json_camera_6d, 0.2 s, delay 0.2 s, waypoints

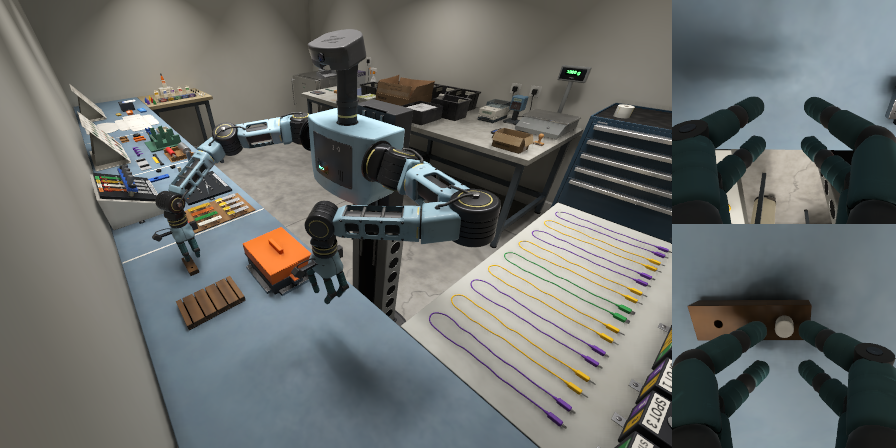R -539 109 1141, 3 82 57, -62 -43 65, 24, tips 18 -21 131, 19 19 131, -19 20 131, -19 -21 131. L -22 172 799, 3 82 58, -62 -44 65, 30, tips 19 23 132, 19 -23 131, -19 -23 131, -19 23 132. Base. Camera 768, -3 -82 -57
{"right": {"position": [-0.539, 0.109, 1.141], "rotation": [-0.785, 0.372, -0.495, -0.619, -0.434, 0.655], "gripper": 0.024, "thumb": [0.018, -0.021, 0.131], "index": [0.019, 0.019, 0.131], "middle": [-0.019, 0.020, 0.131], "ring": [-0.019, -0.021, 0.131]}, "left": {"position": [-0.022, 0.172, 0.799], "rotation": [-0.784, 0.376, -0.494, -0.620, -0.437, 0.651], "gripper": 0.030, "thumb": [0.019, 0.023, 0.132], "index": [0.019, -0.023, 0.131], "middle": [-0.019, -0.023, 0.131], "ring": [-0.019, 0.023, 0.132]}, "base": [0.000, 0.000, 0.000]}

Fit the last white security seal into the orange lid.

{"right": {"position": [-0.539, 0.114, 1.145], "rotation": [-0.788, 0.375, -0.489, -0.615, -0.441, 0.654], "gripper": 0.000, "thumb": [0.018, -0.012, 0.131], "index": [0.019, 0.010, 0.131], "middle": [-0.019, 0.012, 0.131], "ring": [-0.019, -0.014, 0.131]}, "left": {"position": [-0.021, 0.172, 0.799], "rotation": [-0.777, 0.384, -0.500, -0.629, -0.437, 0.643], "gripper": 0.030, "thumb": [0.019, 0.023, 0.131], "index": [0.019, -0.024, 0.131], "middle": [-0.019, -0.024, 0.131], "ring": [-0.019, 0.023, 0.132]}, "base": [0.000, 0.000, -0.001]}
